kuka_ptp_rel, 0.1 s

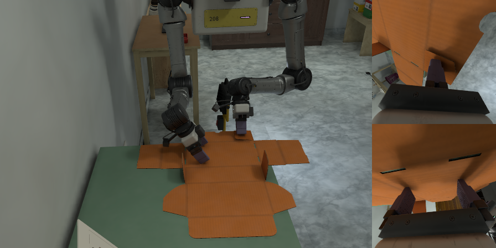R joints 8 -4 4 96 28 -103 94, 448 -138 22, 1 53 -85, -100 2 0, 94. L joints 3 14 -57 115 -17 -87 146, 333 21 22, 53 -1 -85, -85 2 -53, 0. Torso joints 410. Base. Camera 1487 -194 783, -85 0 -53, 2 100 -4

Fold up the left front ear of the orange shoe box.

R: PTP_REL {A1 0.10, A2 0.14, A3 -1.97, A4 0.51, A5 -3.16, A6 0.05, A7 1.30}
R: GRIP(94.0)
L: PTP_REL {A1 -0.54, A2 0.23, A3 1.33, A4 2.82, A5 3.06, A6 0.11, A7 0.10}
L: GRIP(40.0)
